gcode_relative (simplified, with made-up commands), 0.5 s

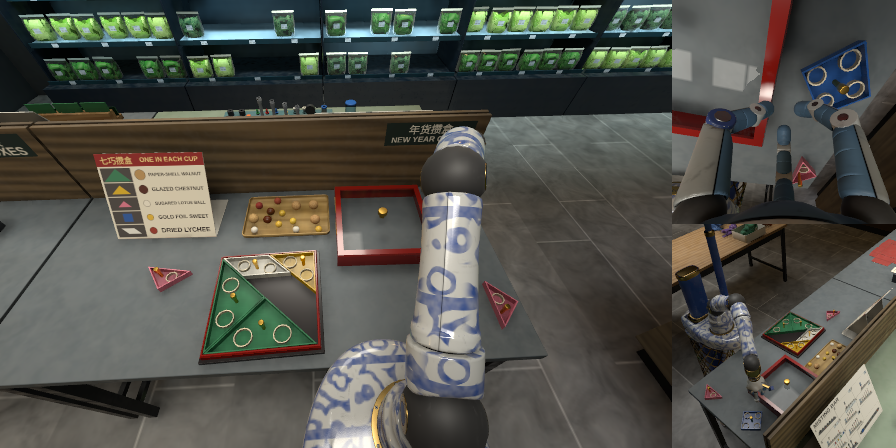R 598 -213 106, 0 0 -100, -30 -95 0, 28, tips 0 -22 147, 19 11 146, -19 11 146. Base. Camera 18 144 751, 65 -3 -76, -5 -100 0

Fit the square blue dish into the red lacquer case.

G91 G1 X0.0 Y0.0 Z0.0 A0.0 B0.0 C0.0 S27.2
M100 (base) 4.2 -16.6 0.0
